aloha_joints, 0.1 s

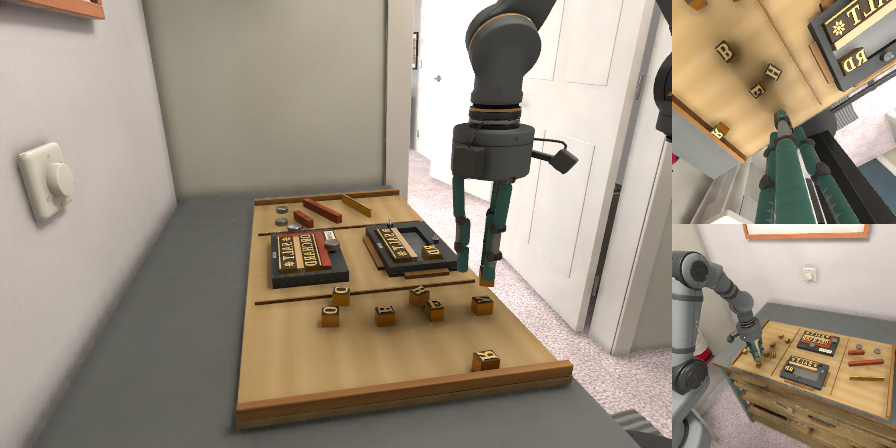R joints -18 6 27 125 -7 33 -19, 506 113 891, 0 1 -100, 36 -93 -1, 31. Torso joints 756. Base. Camera 653 690 1182, 10 -92 -37, -100 -9 -3
[-0.308, 0.101, 0.465, 2.174, -0.126, 0.582, -0.333, 0.24, 0.756, 0.000, 0.000, 0.000]

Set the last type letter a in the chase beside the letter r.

[-0.248, 0.210, 0.493, 2.122, -0.159, 0.613, -0.105, 0.21, 0.756, 0.000, 0.000, 0.000]
